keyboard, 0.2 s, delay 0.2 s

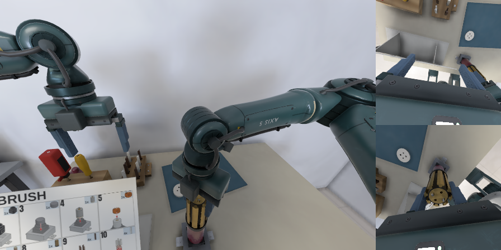R 23 314 174, -1 100 0, 80 1 -60, 53. L -214 198 236, 0 100 0, 99 0 15, 110. Base. Head -9 29. Camera 530, 0 49 87, 100 0 0

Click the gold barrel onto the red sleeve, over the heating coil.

R> z11
